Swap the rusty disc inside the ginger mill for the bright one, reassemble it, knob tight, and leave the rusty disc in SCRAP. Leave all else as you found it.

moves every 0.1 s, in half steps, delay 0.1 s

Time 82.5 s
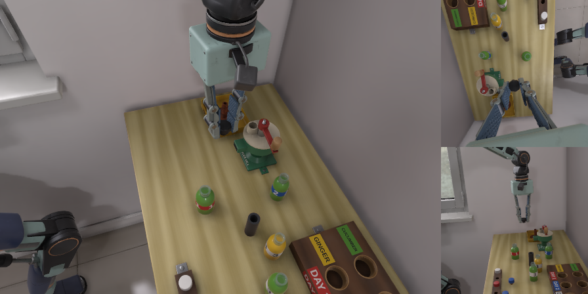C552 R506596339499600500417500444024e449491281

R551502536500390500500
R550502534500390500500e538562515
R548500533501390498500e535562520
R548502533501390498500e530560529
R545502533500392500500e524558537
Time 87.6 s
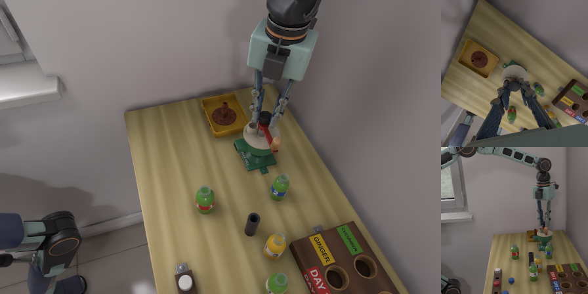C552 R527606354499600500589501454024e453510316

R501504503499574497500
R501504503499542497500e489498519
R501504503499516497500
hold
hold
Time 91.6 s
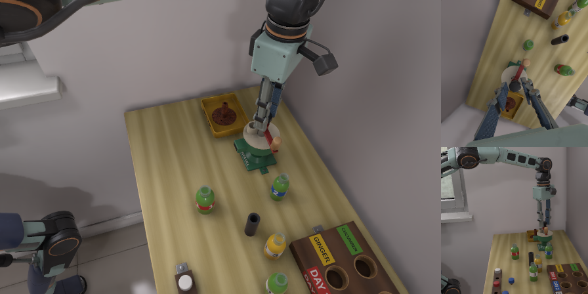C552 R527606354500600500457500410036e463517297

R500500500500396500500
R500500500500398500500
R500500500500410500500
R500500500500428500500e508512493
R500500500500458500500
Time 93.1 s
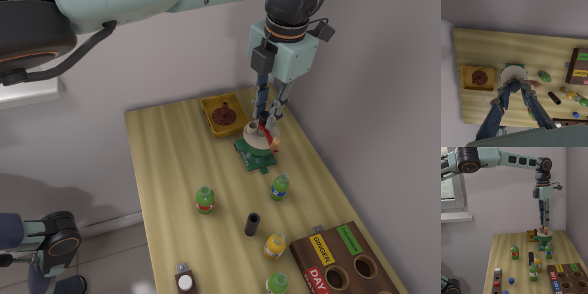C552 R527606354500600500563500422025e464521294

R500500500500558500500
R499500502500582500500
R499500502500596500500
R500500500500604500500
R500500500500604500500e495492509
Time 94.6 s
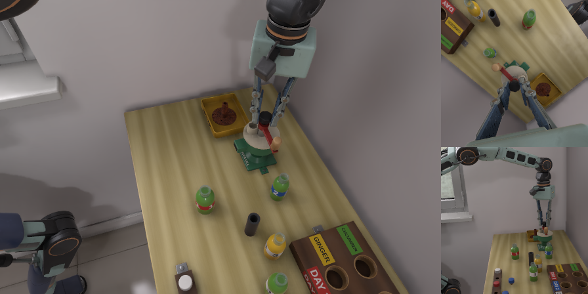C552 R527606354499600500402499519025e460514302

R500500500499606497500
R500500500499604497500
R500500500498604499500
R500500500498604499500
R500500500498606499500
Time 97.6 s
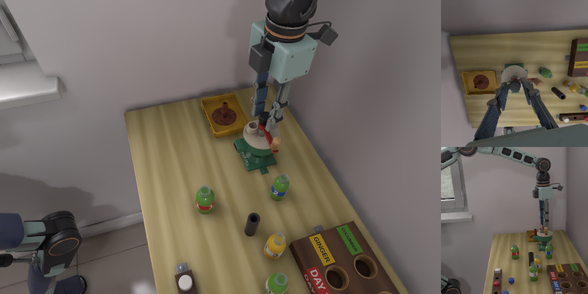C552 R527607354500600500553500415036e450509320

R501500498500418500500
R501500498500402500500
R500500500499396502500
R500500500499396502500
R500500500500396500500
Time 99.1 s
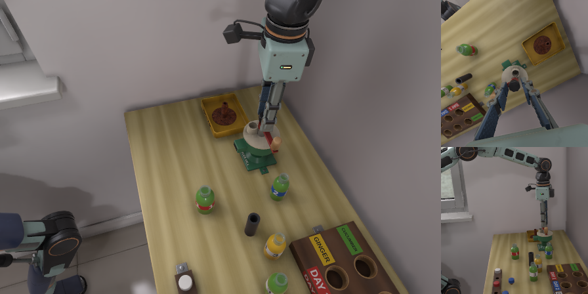C552 R527606354500600500486500599036e457511307

R500502500499396502500e512514479
R499500502499396502500
R501500498500394500500
R500500500500394500500
R500500500499394502500
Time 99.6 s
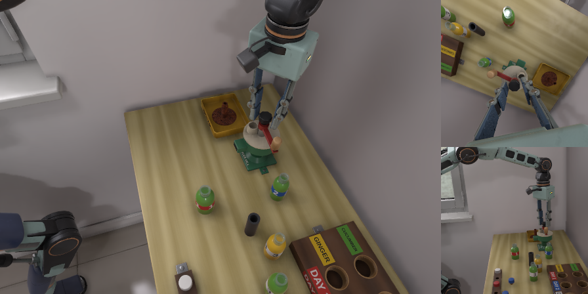C552 R527606354500600500415500552036e460513302

R499500502499396502500
R500502500500396500500
R498500499500396500500
R500500500499394502500e506514485
R500500500499396502500
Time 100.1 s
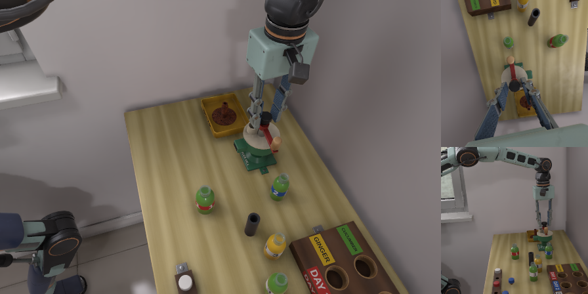C552 R527606354500600500410500457036e461515299

R501500498500396500500
R500500500500396500500
R500502500500394500500
R500502500499396502500e507516488
R499500502499398502500
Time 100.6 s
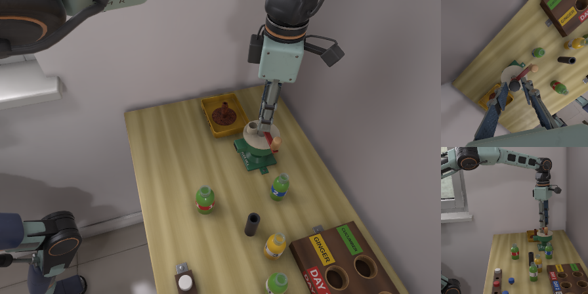C552 R527606354500600500495500400036e463519296

R500500500500410500500
R500500500500428500500
R500500500500458500500
hold
R500500500
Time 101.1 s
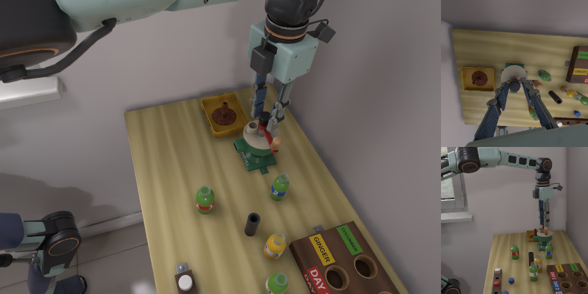C552 R527606354500600500563500422036e464521294

R500500500500500500477
hold
R500500500
hold
hold
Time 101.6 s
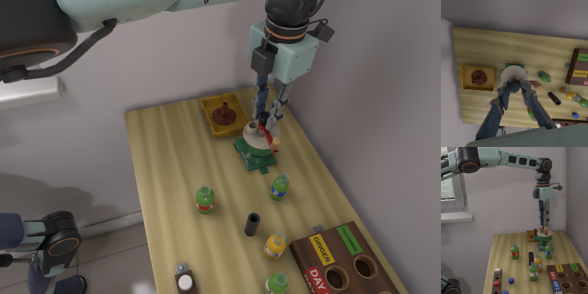C552 R527606354500600500564500423026e464521294

hold
R500500500500506500500
R500500500500530500500
R500500500500558500500
R499500502500582500500e497496505
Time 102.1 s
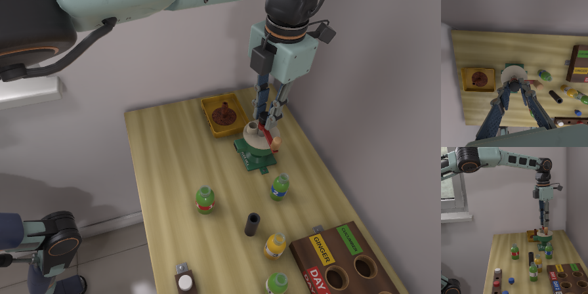C552 R527606354500600500556500417024e464521294

R499500502501596498500
R500500500501602498500
R500500500501606498500
R500500500501606498500
R499500502501604498500
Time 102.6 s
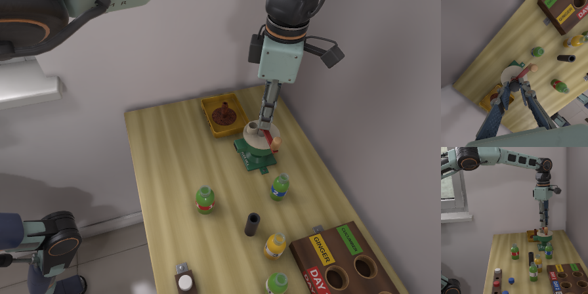C552 R527606354500600500472500404024e463518297

R499500502501606498500e496490507
R499500502501604498500
R499500502501604498500
R499500502499604497500
R500500500499606497500
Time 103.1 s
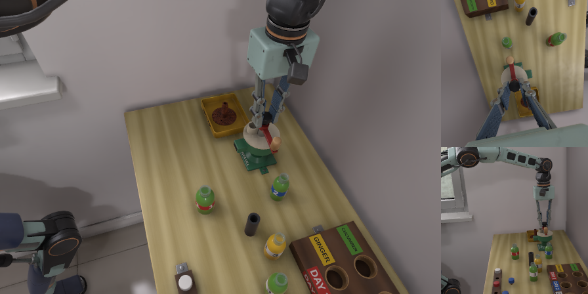C552 R527606354499600500405499470024e461516300

R500500500501604498500
R500500500499606497500
R499500502499606497500e491488511
R500500500499604497500
R500500500499604497500
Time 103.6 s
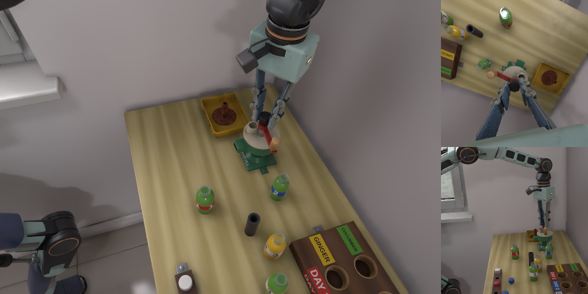C552 R527607354499600501423499563024e459513303

R500500500499604497500
R500500500498604499500
R500500500498606499500
R500500500498604499500
R500500500498604499500e493496517
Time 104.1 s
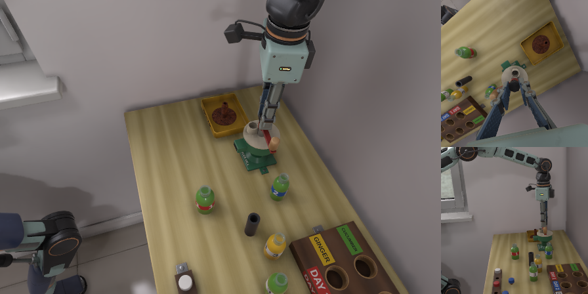C552 R527607354499600501510499600024e457510307

R500500500498604499500
R500500500498606499500
R500500500498604499500
R500500500498604499500
R500500500500606500500
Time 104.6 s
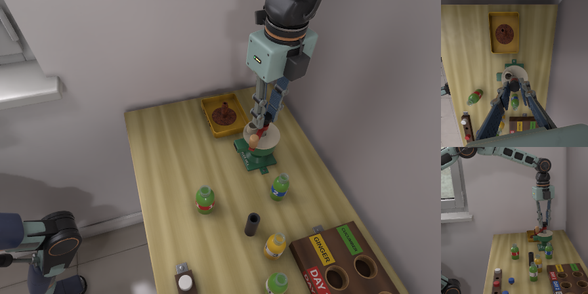C552 R527607354500600501588500548024e454509312

R500500500500606500500
R499500502500604500500e495502516
R499500502500606500500
R500500500500604500500
R500500500500590500500
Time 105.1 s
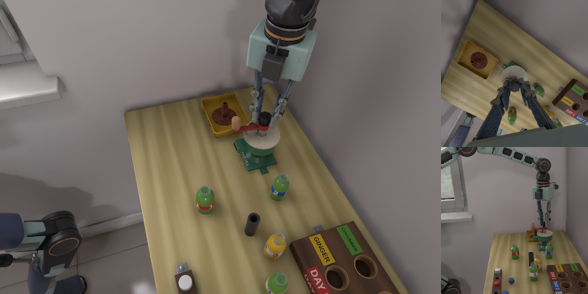C552 R527607354500600500588500452024e452509317

R499500502500572500500
R499500502500542500500
hold
hold
hold
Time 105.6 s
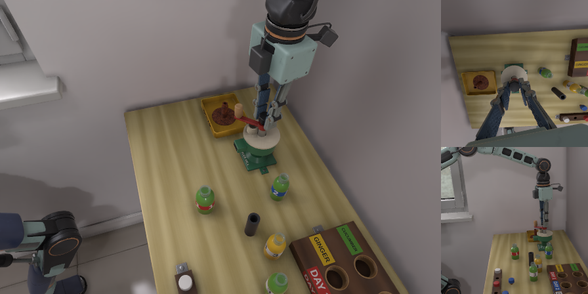C552 R527607354500600500552500414024e451509320

R499500502500500500512
hold
R500500500
hold
R501500498500486500500
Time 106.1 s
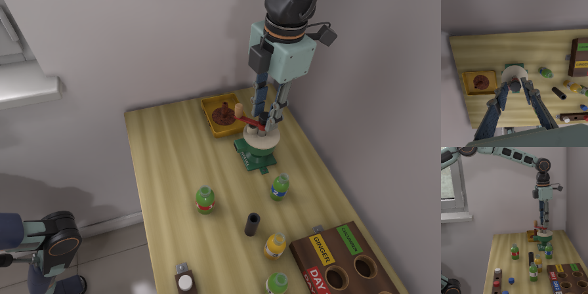C552 R527607354500600500552500414036e451509320

R500500500500462500500
R500500500500436500500
R501500498500416500500
R501500498499408502500
R500498500499404502500
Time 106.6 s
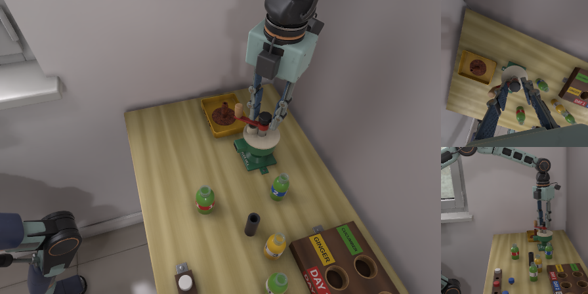C552 R527607354500600500588500452036e452509318

R500500500500404500500
R500500500500404500500e511498477
R500500500499404502500
R501500498499406502500
R500500500500406500500
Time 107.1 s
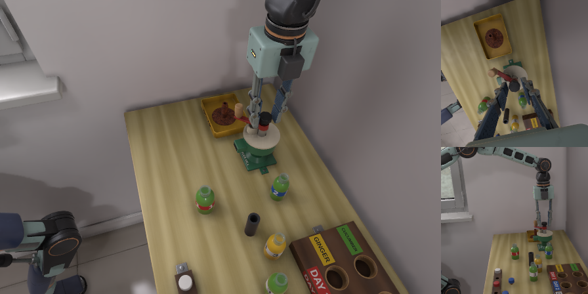C552 R527607354500600500592500539036e454509313

R500498500500404500500
R500500500500410500500
R500500500499426502500
R500500500499450502500
R500500500500478500500
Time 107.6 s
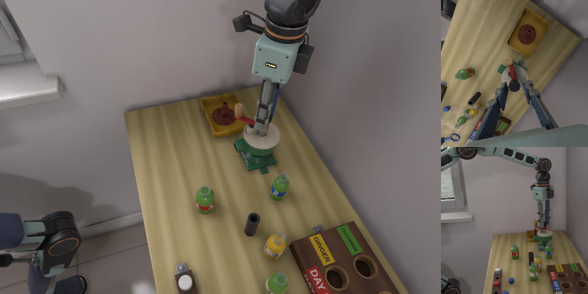C552 R527607354500600500542500591036e456510309

hold
R500500500500500500500
R500500500500500500477
hold
hold
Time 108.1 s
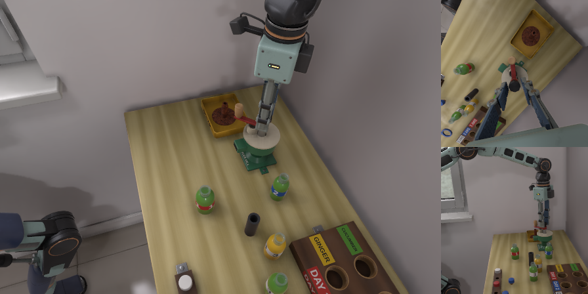C552 R527607354500600500532500595031e456510309

hold
hold
hold
R500500500500514500500
R500500500500538500500
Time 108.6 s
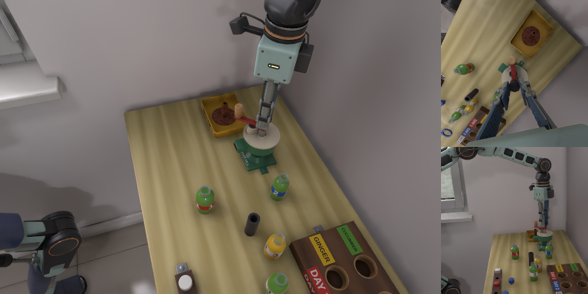C552 R527607354500600500532500595025e456510309

R500500500500564500500
R500500500500582500500
R500500500501592498500e497498510
R500500500501596498500
R500500500501598498500
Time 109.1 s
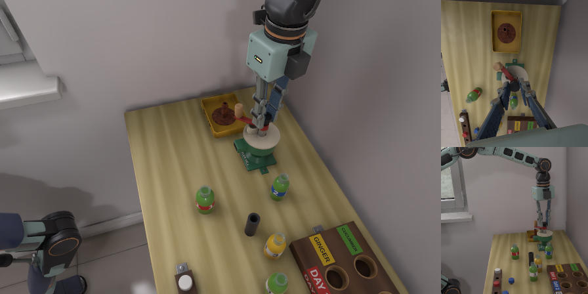C552 R527607354500600500586500552024e455509312

R500500500501596498500
R500500500501596498500
R500500500501596498500
R500500500501598498500
R500500500499596497500
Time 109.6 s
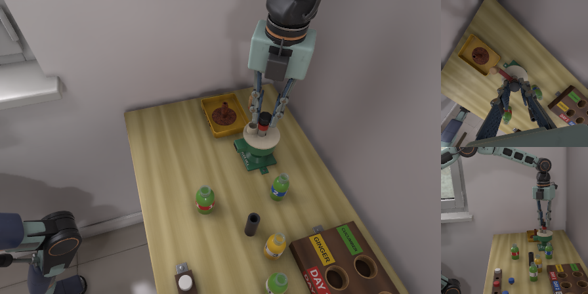C552 R527607354499600500594501465024e453509316

R500500500499590497500
R500500500501578498500
R498500499500560500500
R496500500499534502500
hold
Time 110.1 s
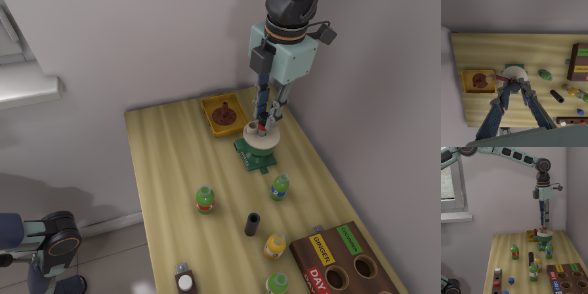C552 R527607354500600500557500418025e451509320

hold
R498500499500510500518
hold
hold
R500500500
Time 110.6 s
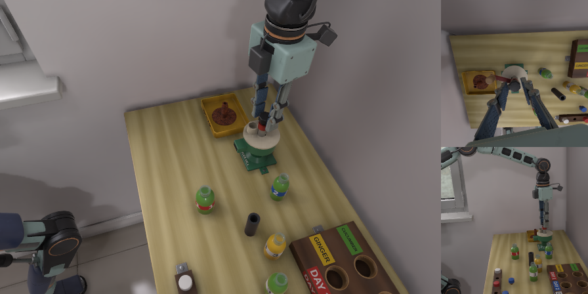C552 R527607354500600500552500415041e450509320

R500498500
R500482500
R500460500
R500430500
R500414500
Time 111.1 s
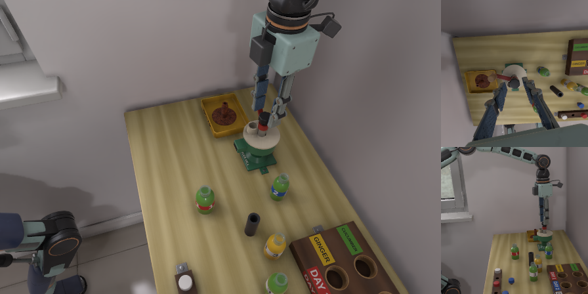C552 R527603354500600500551500414043e450507320

R500424500
R500448500
R500476500
R500492500
hold
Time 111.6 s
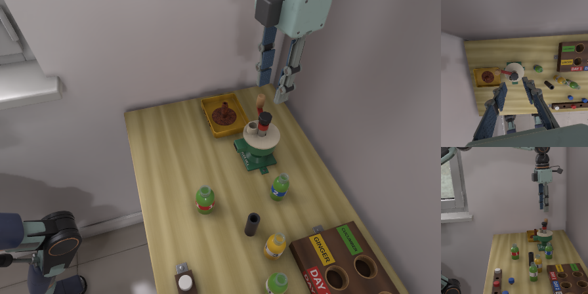C552 R527586354500600500551500414043e447503319

hold
hold
hold
hold
hold
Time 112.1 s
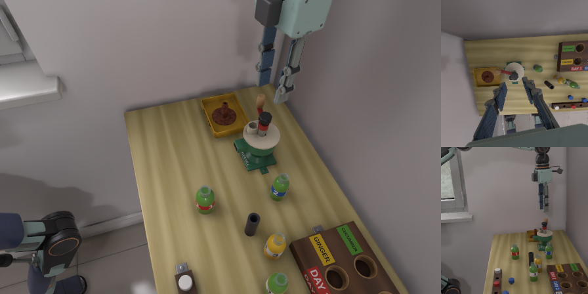C552 R527586354500600500551500414043e447503319

hold
hold
hold
hold
hold
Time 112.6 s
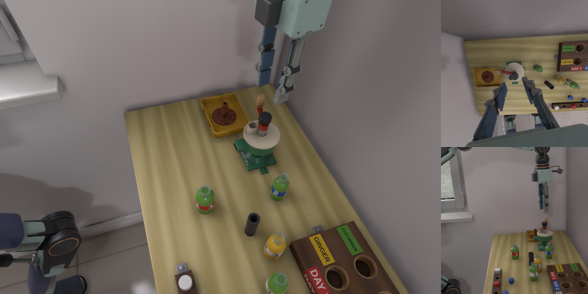C552 R527586354500600500551500414043e447503319

done
